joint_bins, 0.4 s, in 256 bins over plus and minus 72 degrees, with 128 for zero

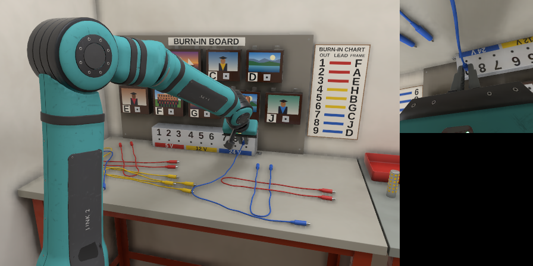R joints 13 1 114 37 25 -50, 780 -112 880, 71 10 -70, -14 99 -1, 11. Camera -325 -465 1277, 86 41 -30, 43 -90 -1

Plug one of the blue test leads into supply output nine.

128 128 128 128 128 128 0
